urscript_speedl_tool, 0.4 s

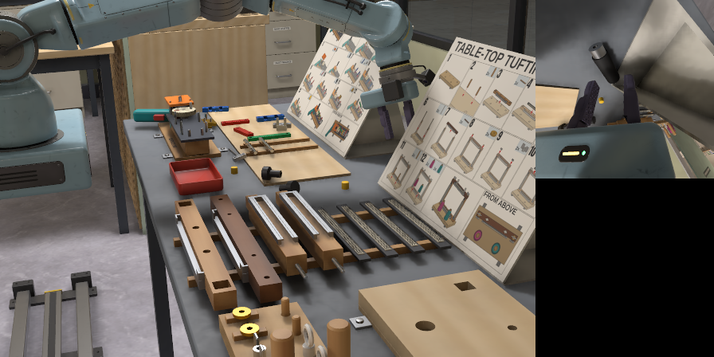R 254 374 1320, 20 95 -24, 79 -30 -52, 38. Base. Camera 1218, -1 33 94, 100 4 0

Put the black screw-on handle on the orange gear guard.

speedl(in_tool([0.004, -0.024, 0.073, 0.00, 0.00, 0.00]), a=5)
rq_move(120)
set_base([0.000, 0.000, 0.000])
